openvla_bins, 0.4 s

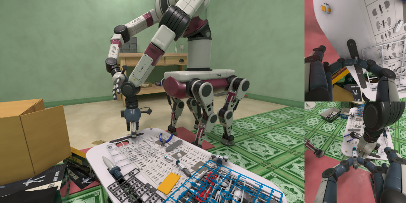R -127 -41 799, 51 76 -40, -69 8 -72, 6, tips 0 -13 144, 23 78 145, 0 11 146, -23 78 145. L -92 167 725, 2 96 27, 18 26 -95, 6, tips 0 14 129, 23 -79 145, 0 -9 131, -23 -78 144. Camera 608, -3 -97 -24

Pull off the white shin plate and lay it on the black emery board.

128 128 128 128 128 128 0 128 128 128 128 128 128 128 128 128 128 128 128 128 129 128 128 128 128 0 128 128 128 128 128 128 128 126 129 128 128 128
